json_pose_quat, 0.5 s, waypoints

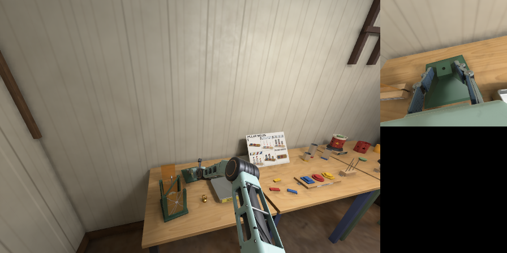R 846 116 63, 79 26 -55, 32 -95 0, 64. Base. Camera 13 135 784, 93 0 -37, 0 -100 0
{"arm": {"position": [0.846, 0.116, 0.063], "rotation": [0.077, -0.869, -0.140, -0.468], "gripper": 0.064}, "base": [0.000, 0.000, 0.000]}

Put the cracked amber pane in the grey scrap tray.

{"arm": {"position": [0.762, 0.138, 0.186], "rotation": [0.003, -0.876, -0.285, -0.389], "gripper": 0.024}}
